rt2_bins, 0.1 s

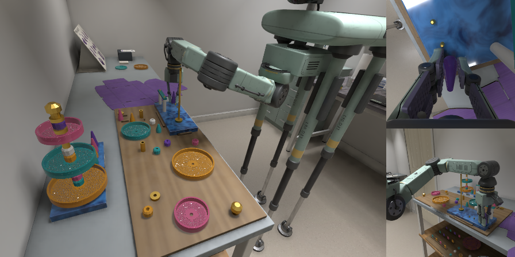R 570 -264 53, 1 0 -100, 94 -33 1, 19. Base. Camera 836 596 450, -35 -77 -53, -93 37 7

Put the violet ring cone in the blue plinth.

0 128 128 128 128 128 128 175 128 128 128
